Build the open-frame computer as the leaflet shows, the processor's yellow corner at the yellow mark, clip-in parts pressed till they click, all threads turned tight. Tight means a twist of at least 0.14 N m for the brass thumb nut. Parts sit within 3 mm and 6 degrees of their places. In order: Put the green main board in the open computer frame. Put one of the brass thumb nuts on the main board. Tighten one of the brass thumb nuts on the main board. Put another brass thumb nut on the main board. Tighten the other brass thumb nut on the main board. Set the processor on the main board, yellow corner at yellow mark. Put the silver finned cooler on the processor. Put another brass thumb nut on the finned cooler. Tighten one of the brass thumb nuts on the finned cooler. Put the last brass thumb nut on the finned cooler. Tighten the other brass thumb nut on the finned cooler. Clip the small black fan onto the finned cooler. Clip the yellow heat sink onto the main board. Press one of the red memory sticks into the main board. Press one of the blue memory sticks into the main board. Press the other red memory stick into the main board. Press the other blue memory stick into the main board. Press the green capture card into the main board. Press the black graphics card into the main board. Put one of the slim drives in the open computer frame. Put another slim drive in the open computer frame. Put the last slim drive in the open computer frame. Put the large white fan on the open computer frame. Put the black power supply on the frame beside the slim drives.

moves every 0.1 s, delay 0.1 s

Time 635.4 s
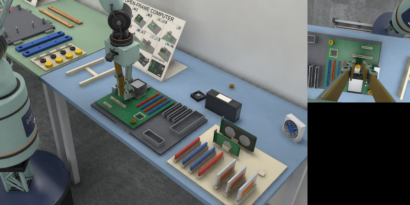C539 R471727554500600500429500571026e417537554

R512500507
R514501511
R514501512
R507500511
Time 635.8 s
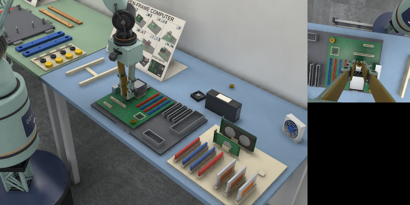C539 R474727556499600500429499571027e419538555

R499500508
R491500500
R488500492
R486500488
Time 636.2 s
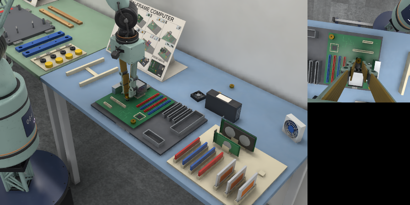C539 R475727558500600500429500571026e419539557

R487500489
R494500490
R501500492
R509500499
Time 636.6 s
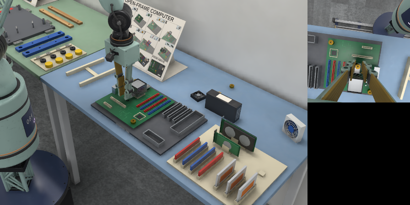C539 R471727553500600500429500571026e417537554

R512500507
R515500511
R513501511
R502502503
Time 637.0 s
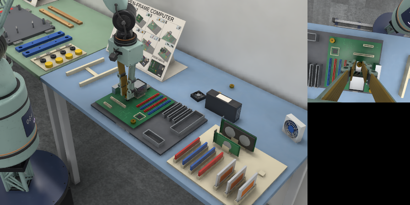C539 R474727555498600500429499571026e420539555

R491504494500497497500
R489503491500483498500
R496501496500467499500
R501499499500459500500
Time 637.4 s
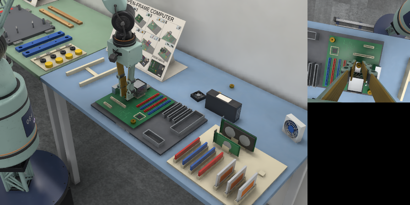C539 R473728555500600500423500564026e419538555

R502500499500457500500
R503500499500457500500
R503500500500458500474
R502500500500471500500
